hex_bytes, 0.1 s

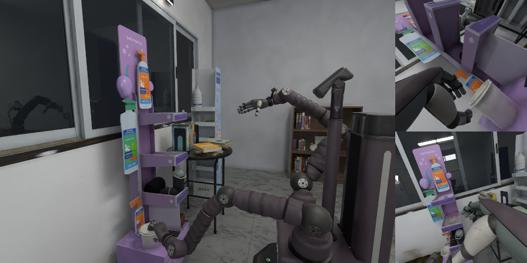R 315 65 1312, -69 58 -43, -64 -22 74, 114, tips 15 -24 137, 21 109 141, 4 109 141, -13 110 136, -28 111 118. L -260 754 1107, -63 58 52, 21 77 -60, 36, tips 15 -17 139, 21 -67 141, 4 -67 140, -12 -68 136, -27 -71 121. Camera 894, 0 14 99, 100 1 0

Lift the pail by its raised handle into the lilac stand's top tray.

80080080080080080000080080080080080080080080080080080080080080080080A7F1890800800800AEF800800800800800800800800800800800800800800800
